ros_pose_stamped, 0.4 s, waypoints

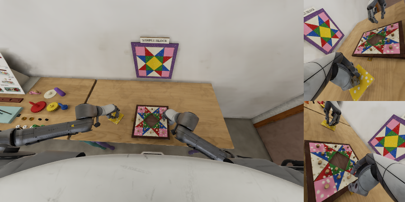R 394 -94 885, 0 0 -100, 81 59 0, 27, tips 15 29 134, 26 72 136, 7 73 135, -11 43 71. L 420 280 876, 0 0 -100, -73 68 0, 4, tips 17 -40 134, 26 -58 136, 7 -61 135, -11 -45 63. Base. Head 2 57. Camera 123 4 1558, 54 2 -84, 4 -100 0
right_pose: {position: {x: 0.3939, y: -0.0942, z: 0.8851}, orientation: {x: 0.455, y: 0.891, z: -0.001, w: 0.001}}
right_gripper: {position: 0.0272}
right_thumb: {thumb_x: 0.0150, thumb_y: 0.0291, thumb_z: 0.1341}
right_index: {index_x: 0.0259, index_y: 0.0722, index_z: 0.1356}
right_middle: {middle_x: 0.0066, middle_y: 0.0727, middle_z: 0.1354}
right_ring: {ring_x: -0.0111, ring_y: 0.0435, ring_z: 0.0708}
left_pose: {position: {x: 0.4196, y: 0.2800, z: 0.8760}, orientation: {x: -0.399, y: 0.917, z: 0.001, w: 0.001}}
left_gripper: {position: 0.0035}
left_thumb: {thumb_x: 0.0168, thumb_y: -0.0398, thumb_z: 0.1343}
left_index: {index_x: 0.0257, index_y: -0.0579, index_z: 0.1360}
left_middle: {middle_x: 0.0067, middle_y: -0.0612, middle_z: 0.1354}
left_ring: {ring_x: -0.0107, ring_y: -0.0447, ring_z: 0.0627}
base: {forward: 0.0000, left: 0.0000, turn_left: 0.000}
head: {pan: 0.036, tilt: 0.996}

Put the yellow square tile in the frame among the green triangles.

right_pose: {position: {x: 0.4088, y: -0.1532, z: 0.9045}, orientation: {x: 0.458, y: 0.889, z: -0.002, w: 0.001}}
right_gripper: {position: 0.0276}
right_thumb: {thumb_x: 0.0154, thumb_y: 0.0292, thumb_z: 0.1341}
right_middle: {middle_x: 0.0066, middle_y: 0.0727, middle_z: 0.1353}
right_ring: {ring_x: -0.0111, ring_y: 0.0435, ring_z: 0.0709}
left_pose: {position: {x: 0.4208, y: 0.1881, z: 0.8773}, orientation: {x: -0.354, y: 0.935, z: 0.000, w: 0.000}}
left_gripper: {position: 0.0000}
left_thumb: {thumb_x: 0.0174, thumb_y: -0.0474, thumb_z: 0.1323}
left_index: {index_x: 0.0251, index_y: -0.0543, index_z: 0.1348}
left_middle: {middle_x: 0.0066, middle_y: -0.0586, middle_z: 0.1347}
left_ring: {ring_x: -0.0115, ring_y: -0.0453, ring_z: 0.0621}
head: {pan: 0.034, tilt: 0.995}
